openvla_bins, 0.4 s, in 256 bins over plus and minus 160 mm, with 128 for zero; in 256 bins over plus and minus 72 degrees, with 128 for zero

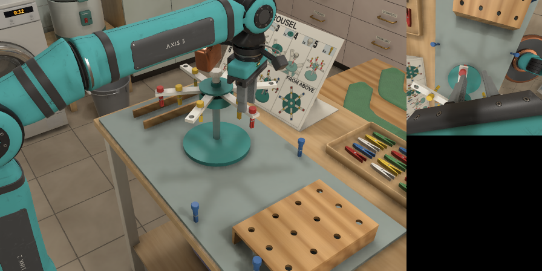R 102 -78 1007, 3 80 60, -51 53 -68, 35. Camera 807, -3 -79 -61

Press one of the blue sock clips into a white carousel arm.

84 197 112 128 130 129 81
